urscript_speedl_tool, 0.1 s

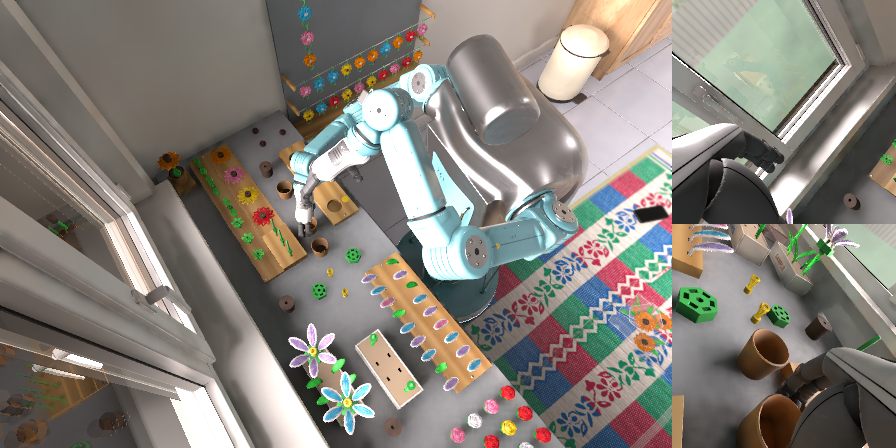R -131 1212 638, 0 100 0, -19 0 -98, 50, tips 15 12 125, 24 78 126, 6 75 125. L -31 725 467, 0 100 0, 91 0 42, 96, tips 15 12 123, 21 -106 124, 4 -106 125. Base. Camera 1248, -3 88 47, 100 3 0

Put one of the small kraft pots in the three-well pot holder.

speedl(in_tool([0.000, 0.000, 0.000, 0.00, 0.00, 0.00]), a=5) # right
rq_move(140) # right
set_thumb([0.000, -0.013, 0.000]) # right
set_index([0.000, -0.021, 0.000]) # right
set_middle([0.005, 0.013, 0.001]) # right
speedl(in_tool([0.000, 0.000, 0.000, 0.00, 0.00, 0.00]), a=5) # left
rq_move(0) # left
set_thumb([0.000, 0.000, 0.000]) # left
set_index([0.000, 0.000, 0.000]) # left
set_middle([0.000, 0.000, 0.000]) # left
set_base([0.000, 0.000, 0.00])
